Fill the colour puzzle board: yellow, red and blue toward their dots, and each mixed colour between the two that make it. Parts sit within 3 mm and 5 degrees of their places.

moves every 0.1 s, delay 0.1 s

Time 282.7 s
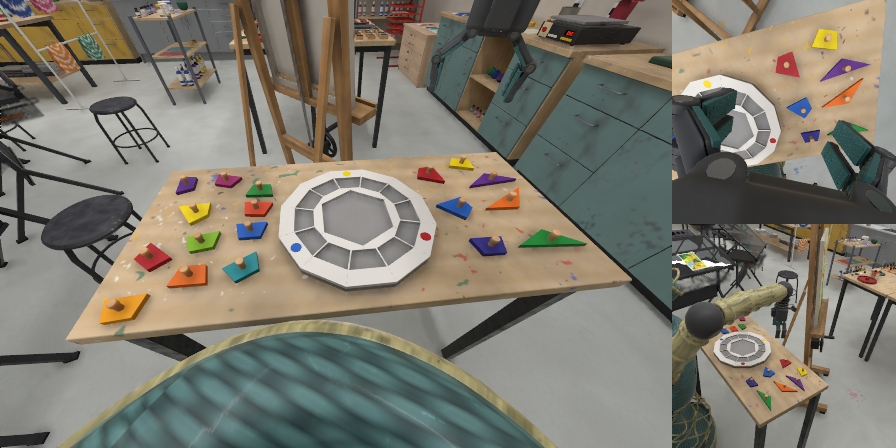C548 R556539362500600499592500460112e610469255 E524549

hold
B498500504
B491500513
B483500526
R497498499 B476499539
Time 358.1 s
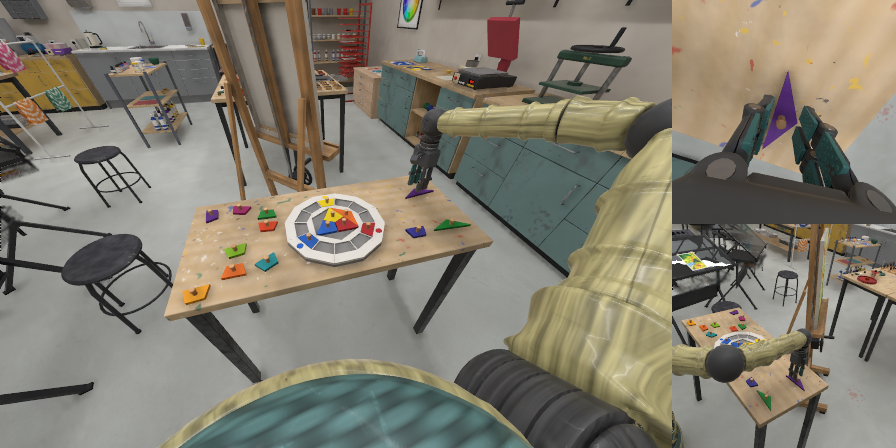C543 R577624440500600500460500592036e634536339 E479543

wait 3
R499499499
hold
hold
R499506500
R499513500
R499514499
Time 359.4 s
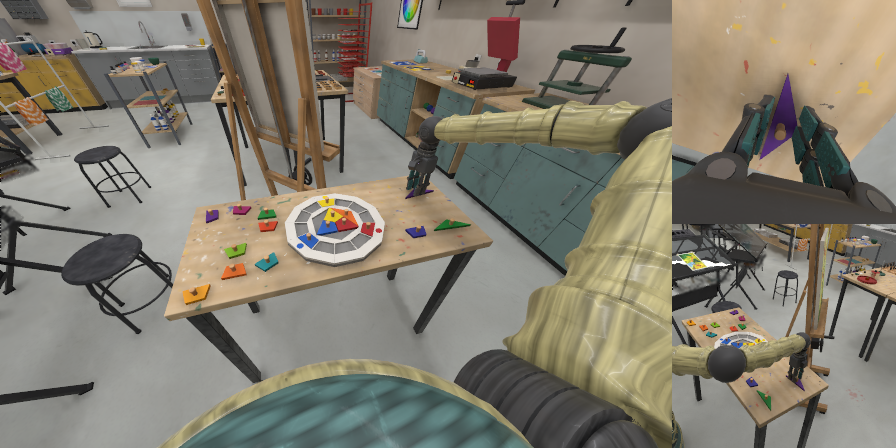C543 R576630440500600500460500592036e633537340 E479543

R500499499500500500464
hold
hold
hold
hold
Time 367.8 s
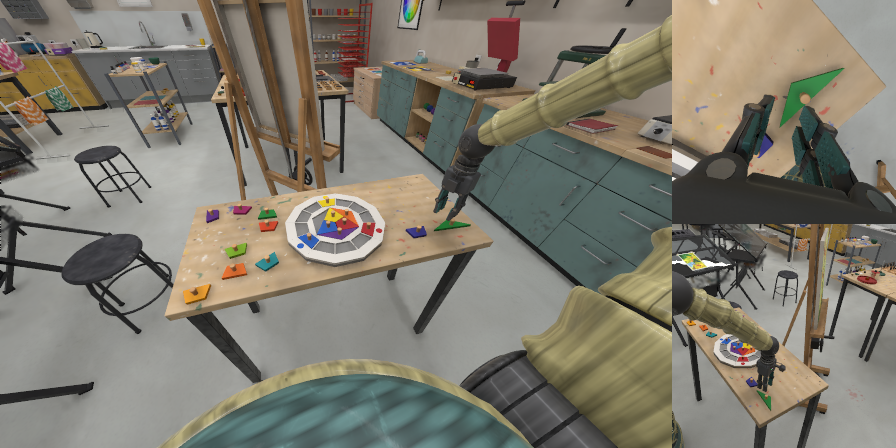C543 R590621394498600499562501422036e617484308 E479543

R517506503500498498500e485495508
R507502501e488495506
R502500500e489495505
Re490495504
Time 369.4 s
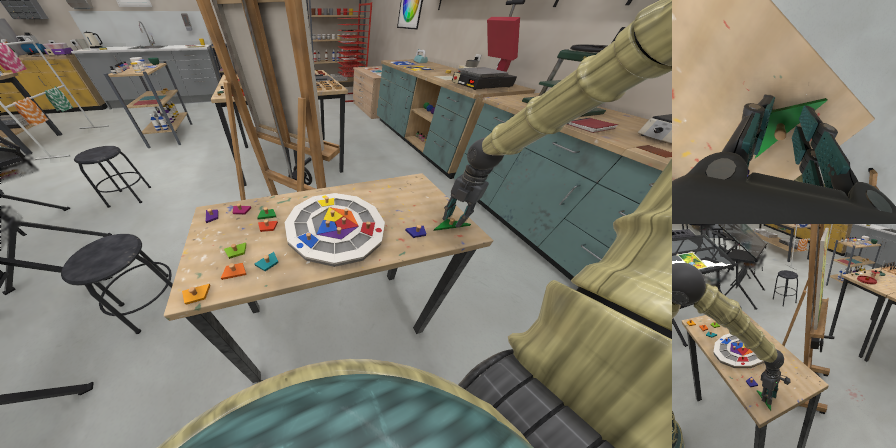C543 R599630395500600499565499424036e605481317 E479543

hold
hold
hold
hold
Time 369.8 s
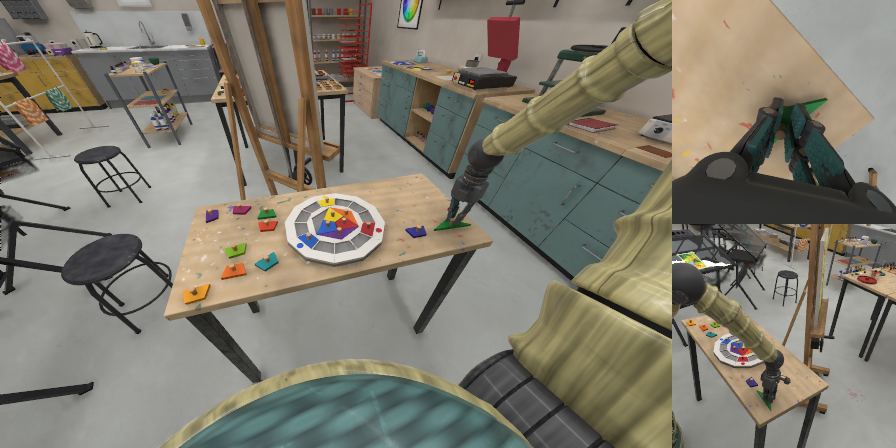C543 R599630395500600499565500424013e605481317 E479543

hold
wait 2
R497492500500499500500
R494484500500498500500
R487479500500497500500
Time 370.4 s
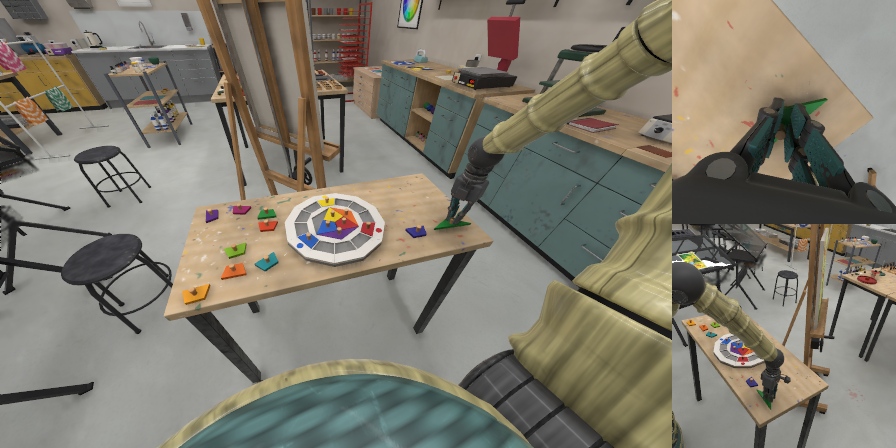C543 R598628395500600499566500425013e605481316 E479543

R479477500500495500500
R470476501500492500500
R462477502500489500500e490490494
R455483502499488500500e488494500
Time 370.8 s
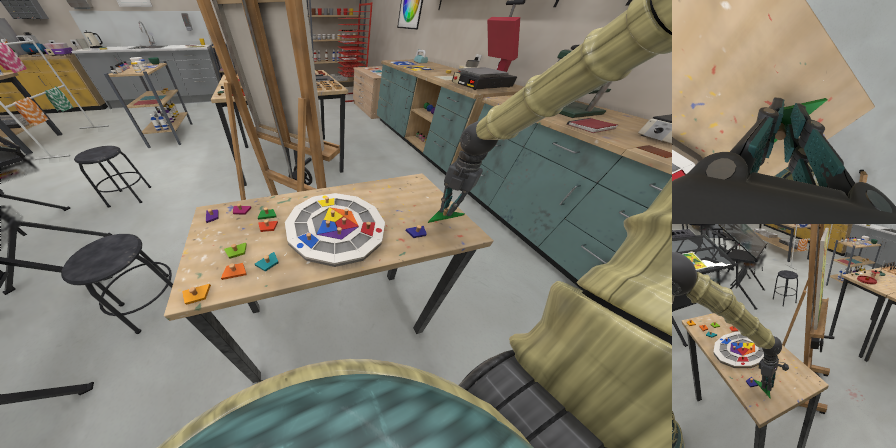C543 R588618395500600499573500432013e601476312 E479543

R450491502499487500500e485497507
R448497502499486500500
R448499502499485500500
R448500502499486500500
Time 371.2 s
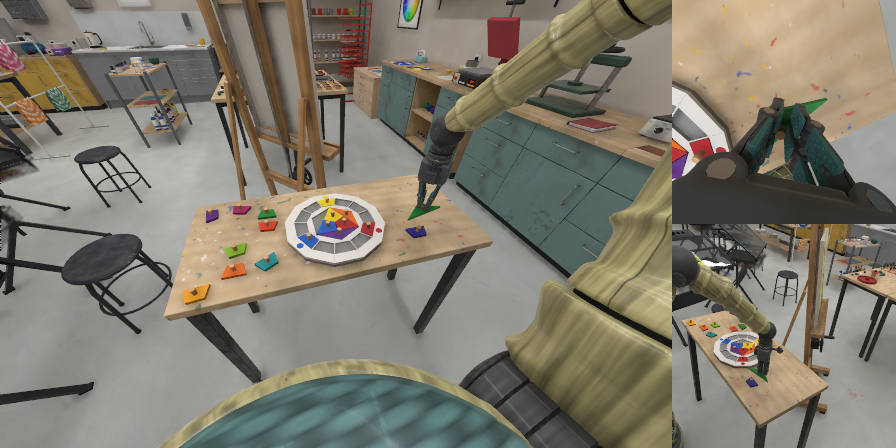C543 R566615396501600498585498448013e593473314 E479543

R448500502499486500500e482503516
R447500502498486500500
R448500502498486500500
R448500502499486500500
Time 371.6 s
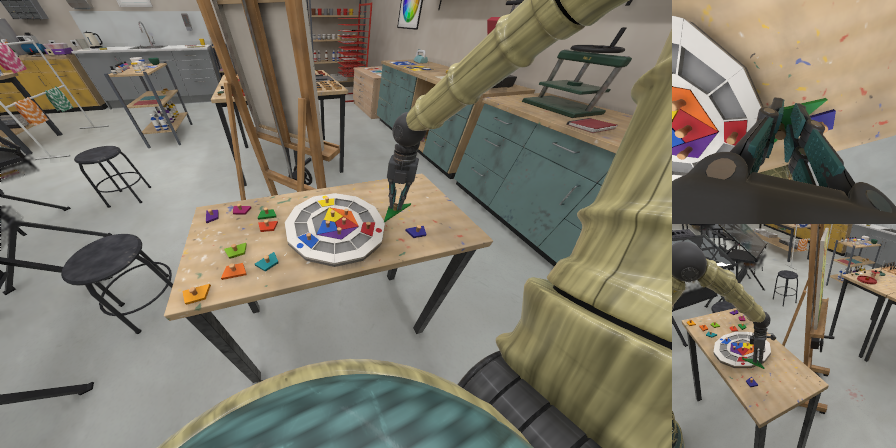C543 R543615397504600496595495468013e582474322 E479543

R447500501499486499500e474504517
R447500501498486498500e473505517
R448500501498486499500
R447500501498486499500
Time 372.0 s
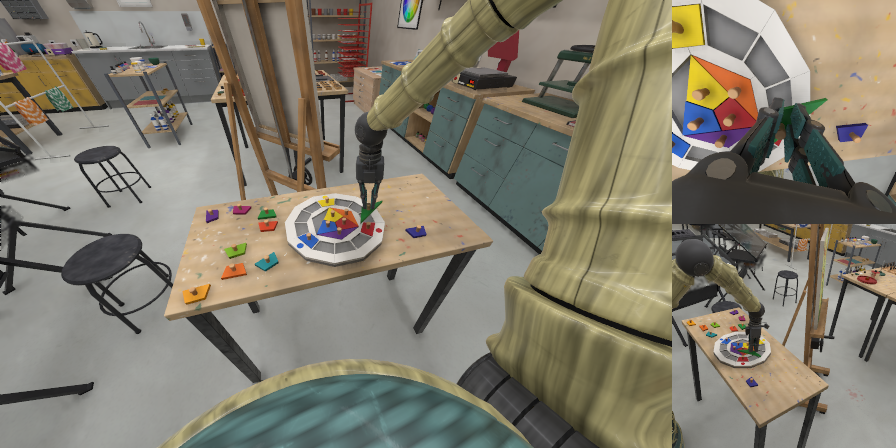C543 R520615398507600495599492490013e569475329 E479543

R447500501498486498500
R447501500498486497500e464507515
R449501501499486497500e466508513
R456500500499488498500e469507510
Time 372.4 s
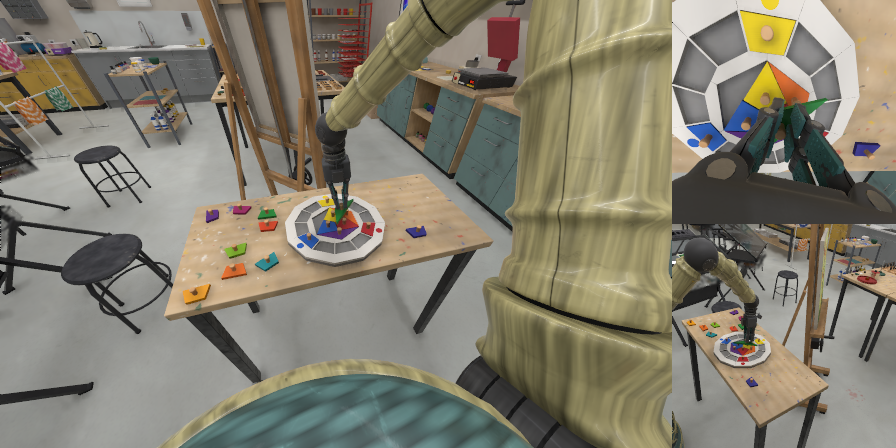C543 R497615398513599494599488512013e553478335 E479543

R463500499499490498500e473507507
R472503500500493499500e479506506
R480507500500495499500e484506506
R490509500
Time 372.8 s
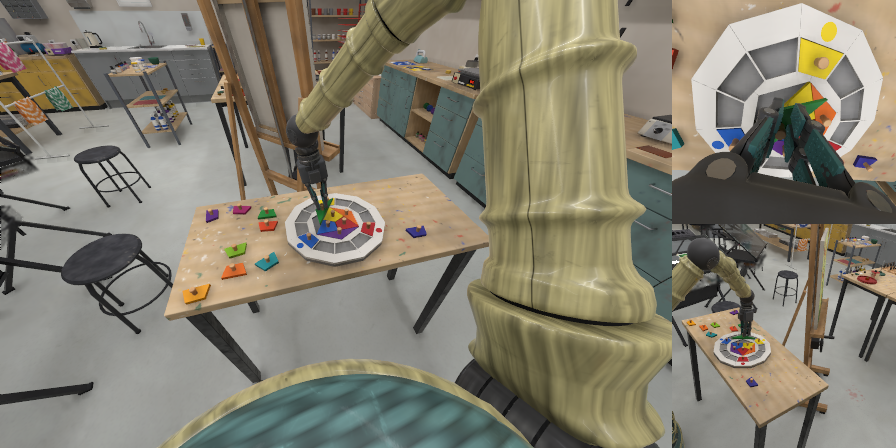C543 R482616398517598495596485525013e541481339 E479543

R497510500500499500500
R500510500
R501510500
R500507500
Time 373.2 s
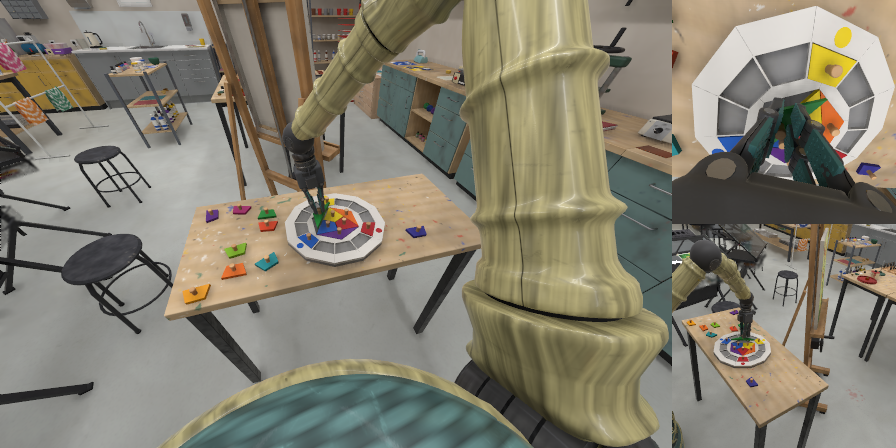C543 R480621398517598495595485527013e537483342 E479543

R500504499
hold
hold
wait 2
R499501501499501500500
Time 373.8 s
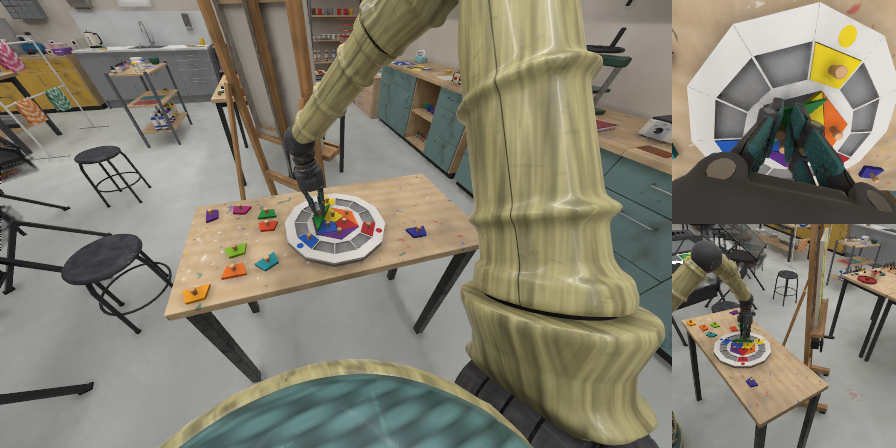C543 R481622398517598495595485527013e536484342 E479543

R499503502
R498505502
R497505501
R496502500
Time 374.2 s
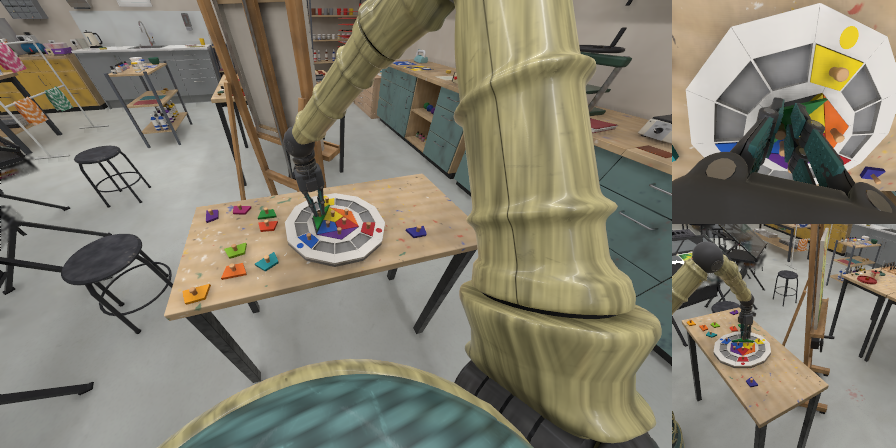C543 R480624399517598494595485526013e536485343 E479543

R496501500500500501500
R499501500501500505500
R502503500502500509500
R503504499503501511500
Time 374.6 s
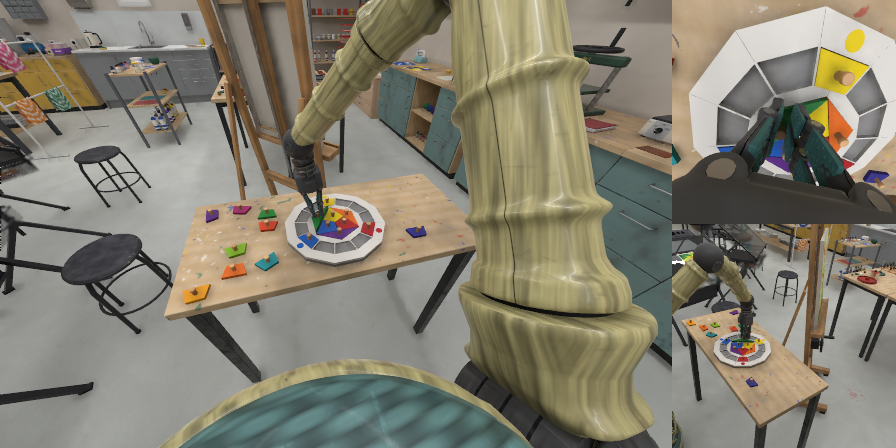C543 R479625399514599495596488526013e537486344 E479543

R503505499503500511500
R502503499502500507500
hold
hold
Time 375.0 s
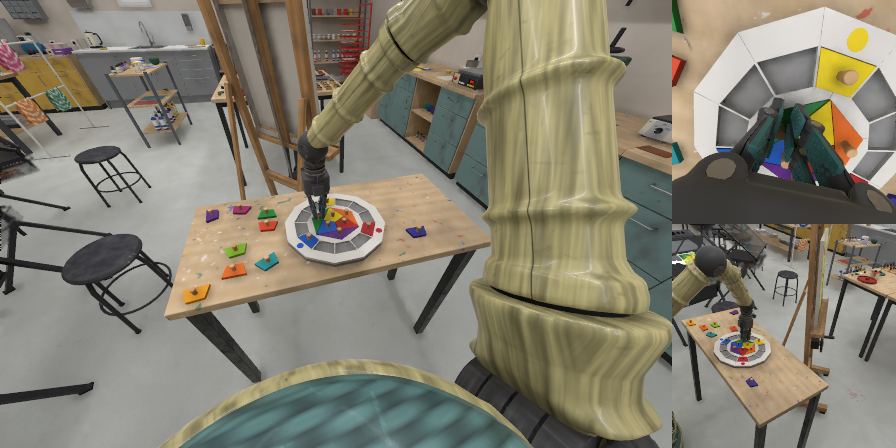C543 R480626399500600499597501525013e547485345 E479543

hold
R500500500500500500511
hold
hold
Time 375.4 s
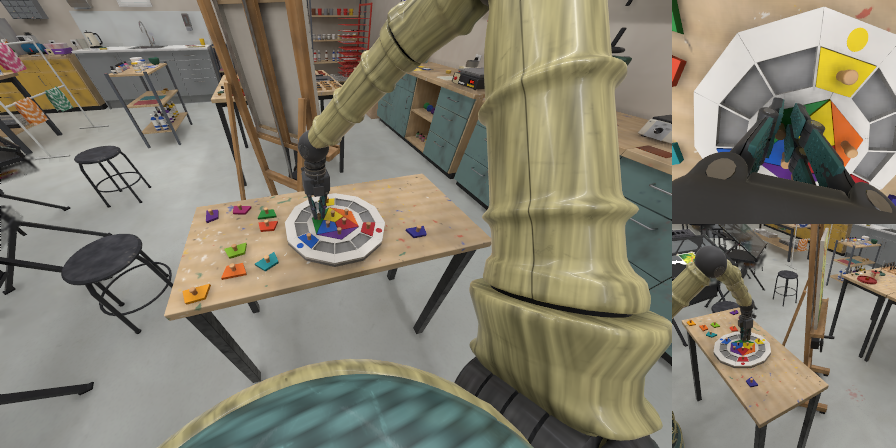C543 R480626399500600498597501525016e547485345 E479543

hold
R500497499
R500491499
R498487499e506496495
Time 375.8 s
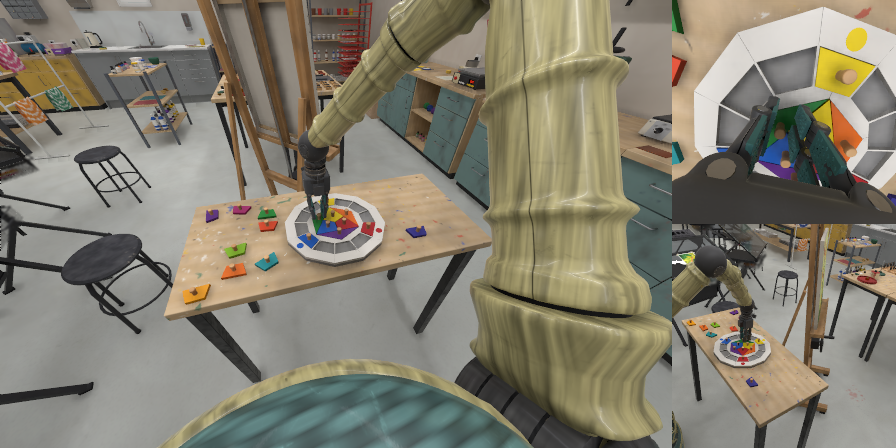C543 R480625398500600498597501525024e547485344 E479543

R497486498500501500500e504495495
R493486493500503500512e497492492
R485486487500506500500e490489489
R477489480500509500500e480488486
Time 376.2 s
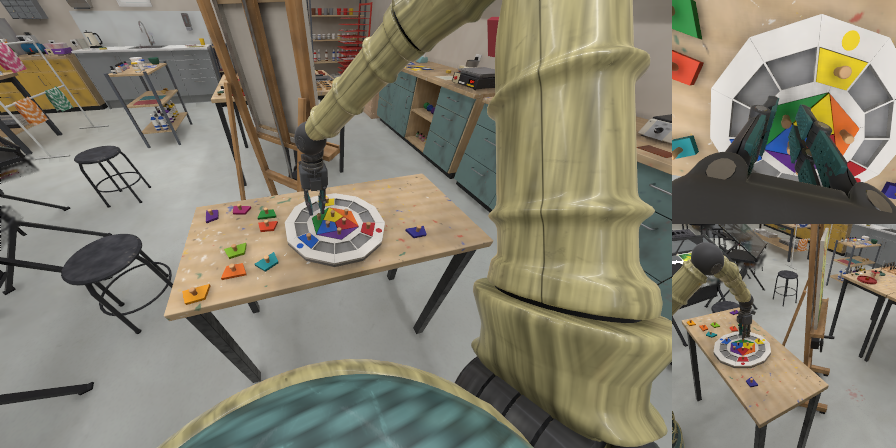C543 R478619396500600498598501522033e548482341 E479543

R470495473500513500500e470488485
R464499467500516500500e462488482
R459500463500517500500e456487478
R456499459500518500500e453488475
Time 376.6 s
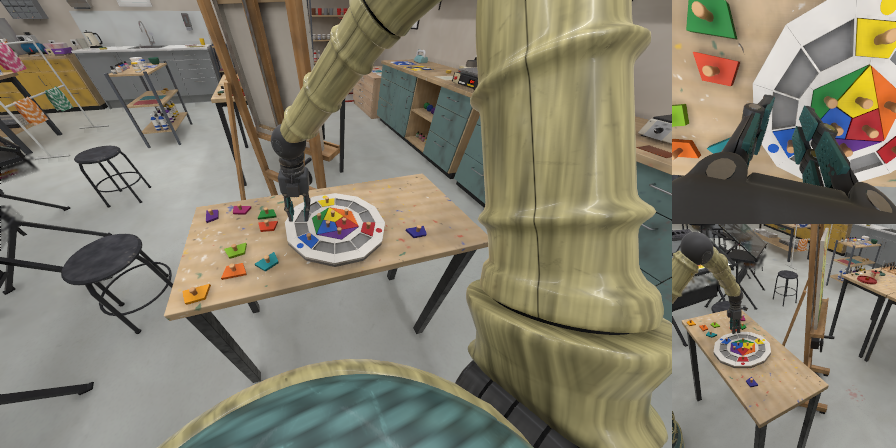C543 R464617384500600499600500501036e536477334 E479543

R455500459500519500500e454490473
R455502458500519500500
R455504458500519501500
R457507460499518501500
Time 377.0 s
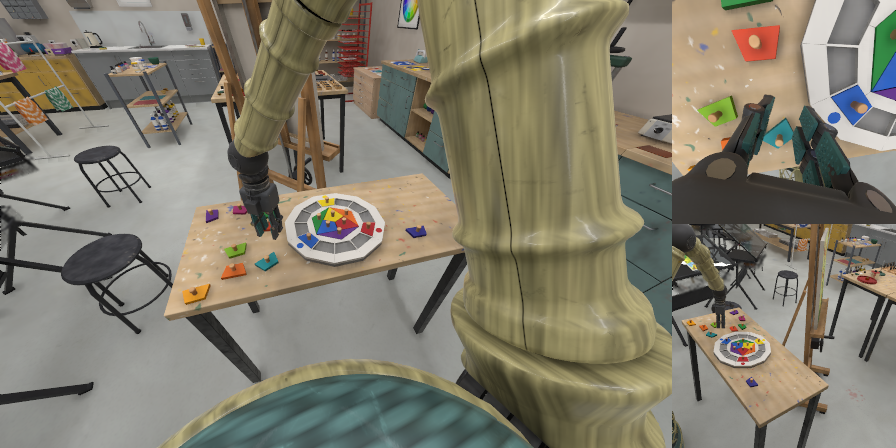C543 R444618365500600500596500472036e514472321 E479543

R462509465499517501500
R468510471500514500500
R475510477500510500500
R483508484500507501500e485504494
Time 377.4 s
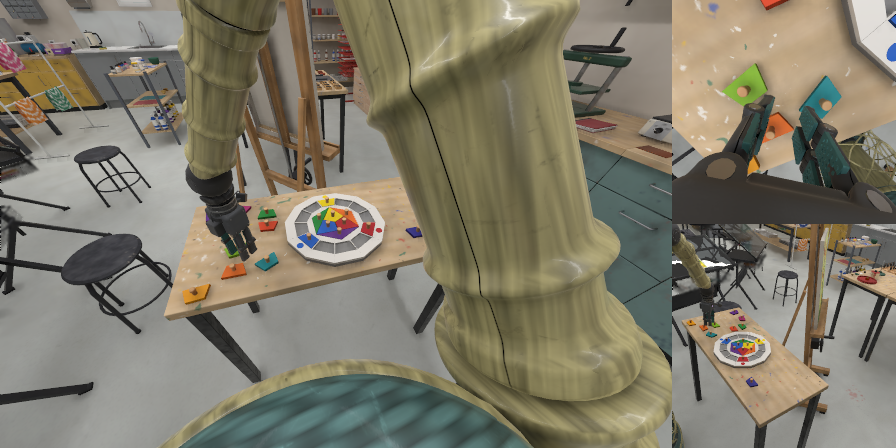C543 R429622351501600500587499450036e494472308 E479543

R491505492500504501500e494503499
R496503496499502501500e497502500
Re499501501
R500500500500500500500
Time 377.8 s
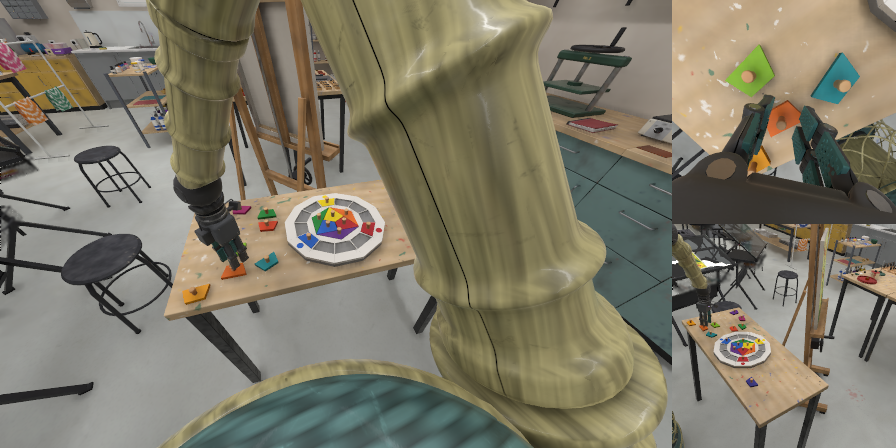C543 R425624347500600499583500445036e489474306 E479543

hold
hold
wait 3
R501500500
hold
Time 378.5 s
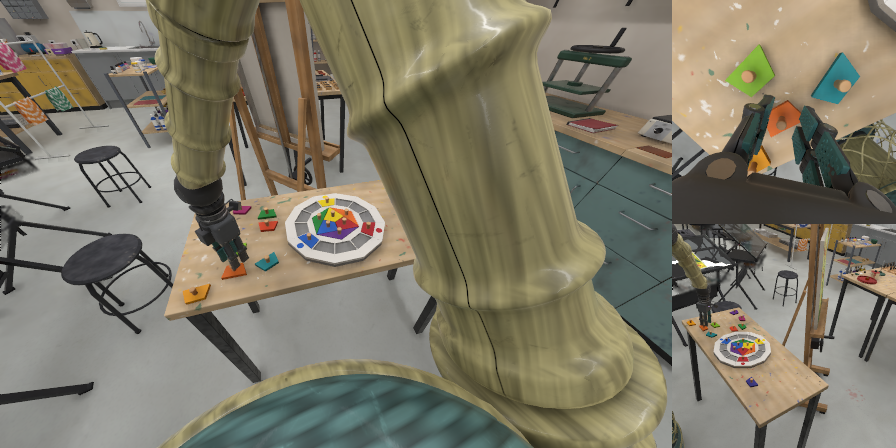C543 R425624347500600500584500445036e489474306 E479543

hold
hold
R500507500
R500514500
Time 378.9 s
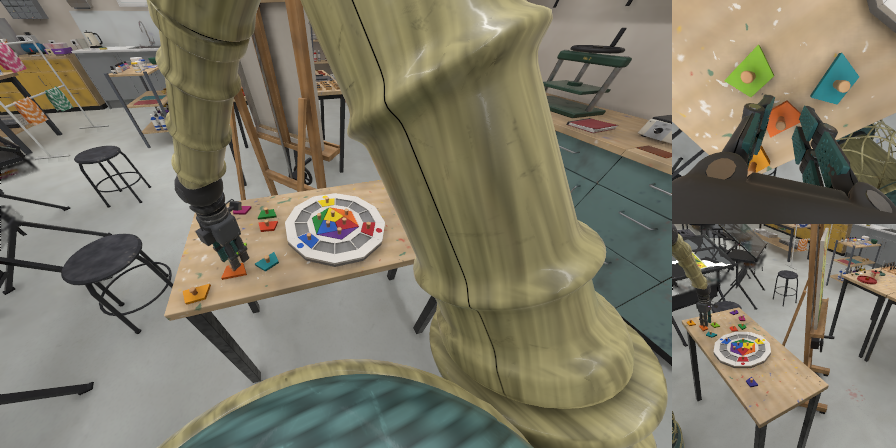C543 R425625347500600500584500445036e489474306 E479543

R500514500e496507510
R500510500e501505511
R501505499
hold
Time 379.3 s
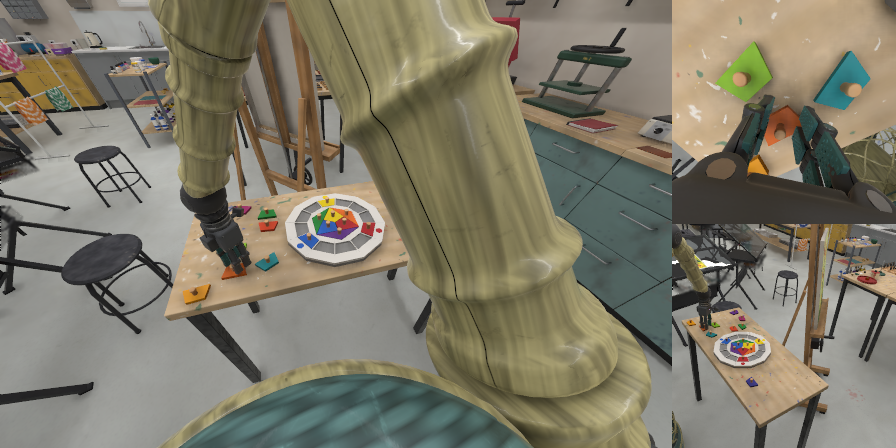C543 R425630347500600499584500445036e487476310 E479543

hold
R500500500500500500464
hold
hold
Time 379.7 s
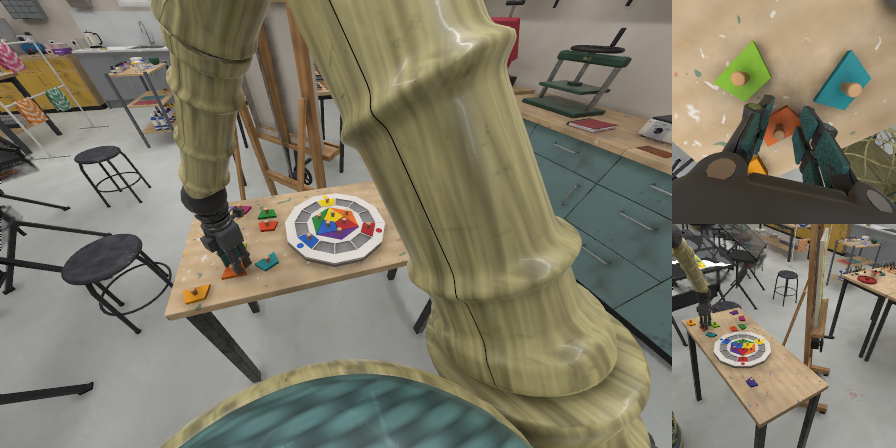C543 R426630347500600499584500445031e487477310 E479543

hold
hold
hold
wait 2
R501492502500499500500
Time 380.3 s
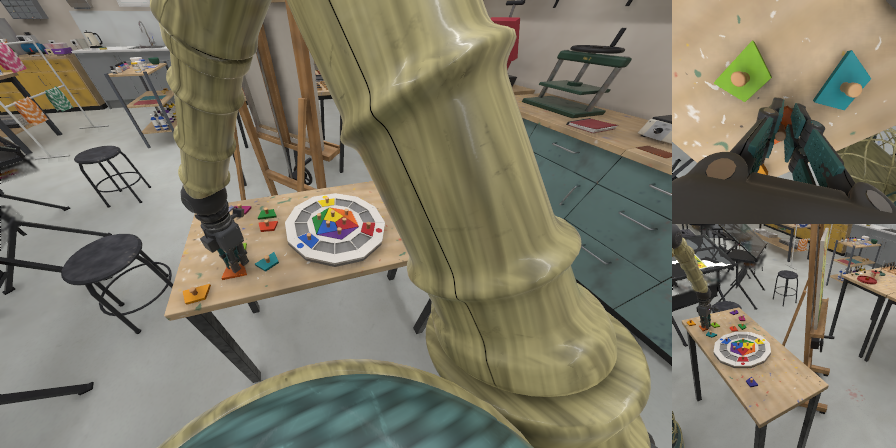C543 R426630347500600499584500445013e487477310 E479543

R505485504500496500500
R512480509500492500500
R518478515500488500500
R526476523499482500500
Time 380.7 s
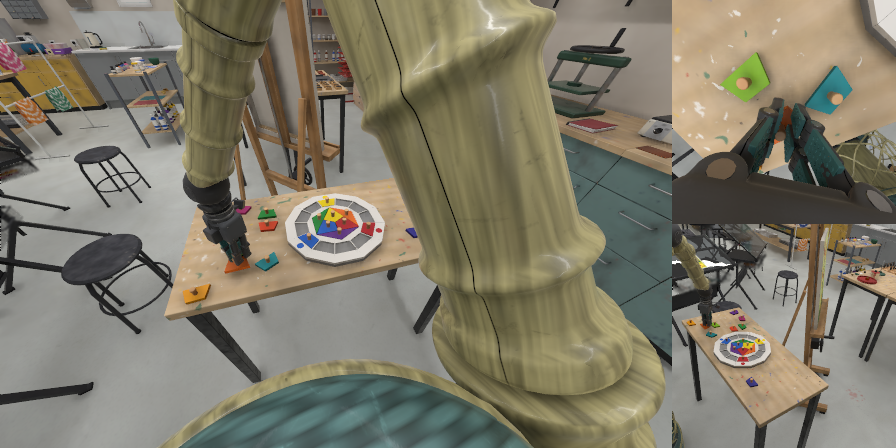C543 R429624350500600500588500453013e493474310 E479543

R533477528499477499500
R539484532499473499500e553500530
R543492535499470498500e555506534
R545497537499468498500e553511534
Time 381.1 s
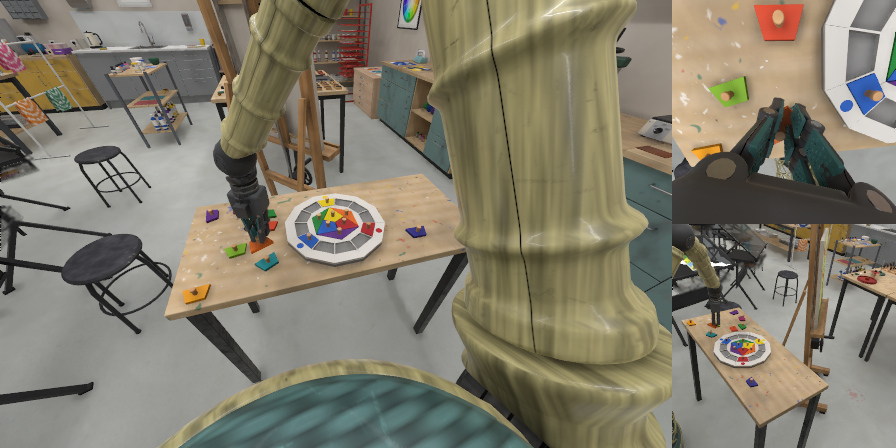C543 R444615363500600498599500489013e514471321 E479543

R544499536499468497500e550513531
R544500535500468497500e547515528
R544501535500468496500e545516524
R545501534500469496500
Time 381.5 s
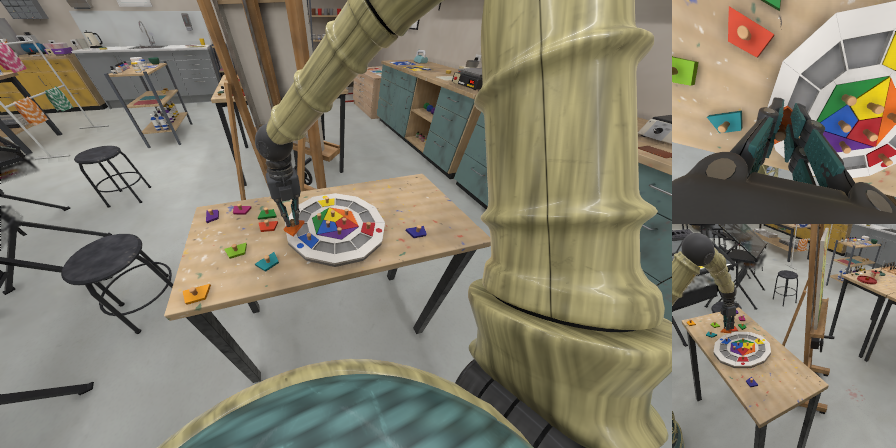C543 R464615379504600498593497538013e538477335 E479543

R545501533500469495500
R544500532500468494500e536514513
R544500532501468494500e536514510
R546501532502468494500e535512506
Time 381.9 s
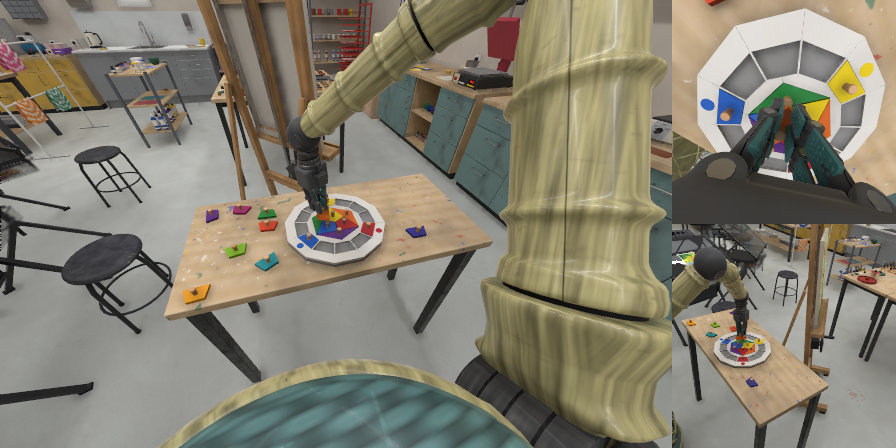C543 R484615394511599501564492577013e557484343 E479543

R546501530503469494500e533510503
R541500527503471494500e530508500
R536500523503475494500e526506498
R529503518503480495500e520505498
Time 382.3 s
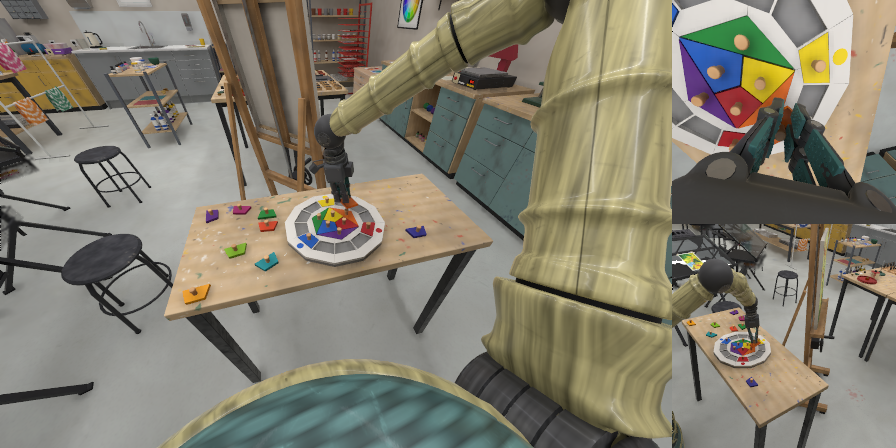C543 R503615407516598510522486596013e573489345 E479543

R521506513503485497500e514504499
R512508507502491498500e507504501
R505509503501496499500
R501510501
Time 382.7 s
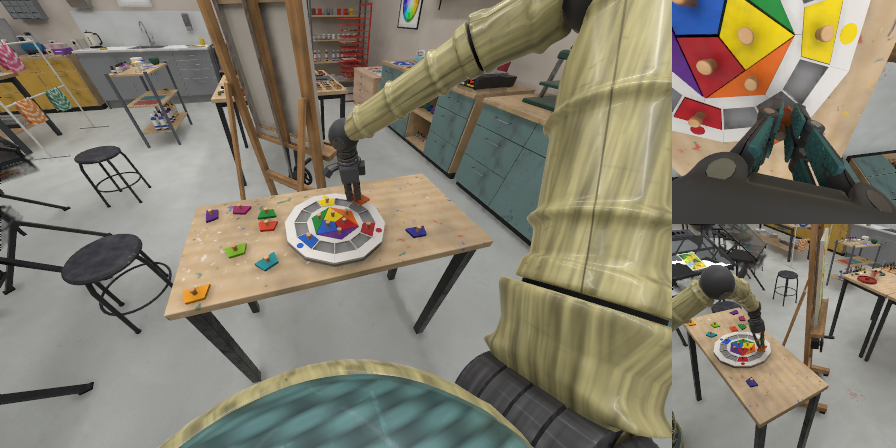C543 R512618412518597517503483598013e580492345 E479543

R500510501
R500507500
R499504500
hold
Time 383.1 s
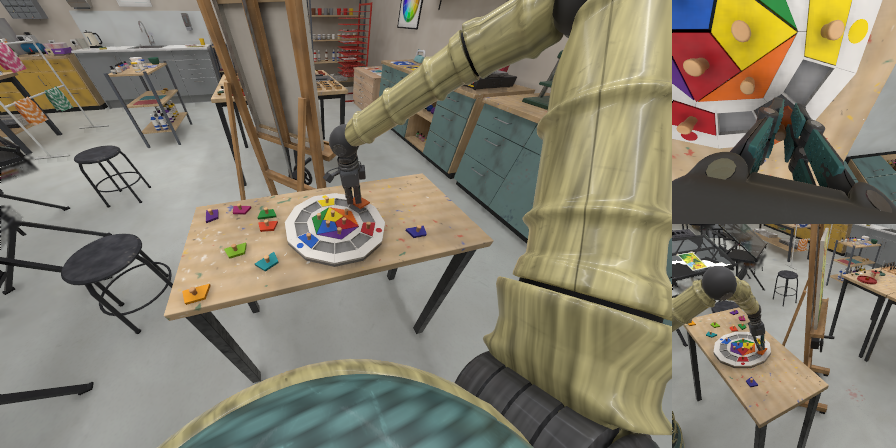C543 R512622412518597517502482598013e579493346 E479543

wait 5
R499499499
hold
hold
R500500500
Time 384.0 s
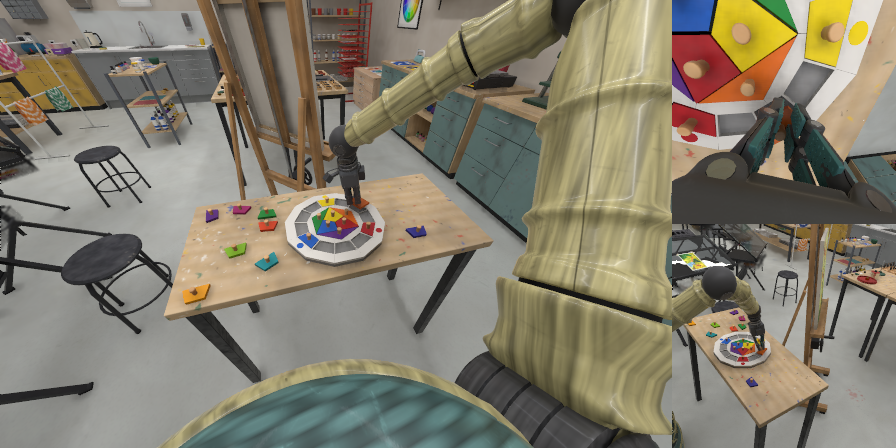C543 R512622412517597517502482598013e578493346 E479543

R500501499
R499504498
R498507498499500499500
R497507497
R496505496
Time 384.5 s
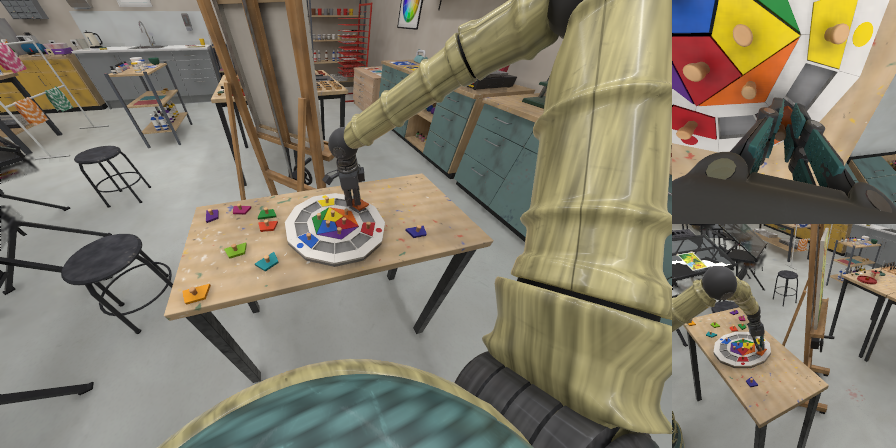C543 R511624412518597516502483598013e577494347 E479543

R497502496500500501500
R498501497499500502500
R499501499497500503500
R500501500495500504500
